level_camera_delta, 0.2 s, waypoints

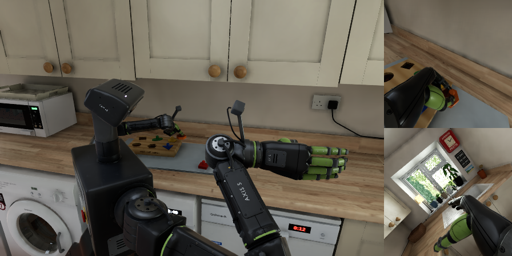R 284 245 524, 85 14 52, 53 -14 -84, 96, tips 15 -12 123, 21 106 124, 4 106 125, -13 107 122, -28 104 102. L -68 541 1363, 59 69 43, 58 0 -81, 5, tips 15 -31 124, 16 -58 126, 7 -44 65, -10 -41 58, -21 -40 52. Base. Camera 665, 0 35 94, 100 0 0

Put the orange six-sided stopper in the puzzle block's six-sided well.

R500500499 L440500490500502500495t502489497i502511496m500500498r500500499l500499499 B500500500
